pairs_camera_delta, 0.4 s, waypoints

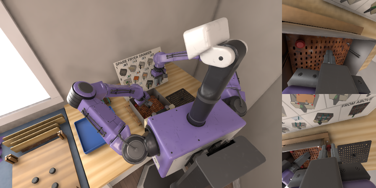R 122 -81 1011, 0 69 72, 84 -39 37, 17. L 45 75 979, 36 45 82, 76 -65 2, 0. Base. Camera 796, -1 -69 -72

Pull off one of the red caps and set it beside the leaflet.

R: position x=+31 y=+14 z=+98 rotation rx=+0.1 ry=-0.2 rz=+0.1 grip=-17 | L: position x=-1 y=+5 z=+6 rotation rx=-0.6 ry=-0.3 rz=+0.1 | base forward=+0 left=+0 turn_left=+0.0
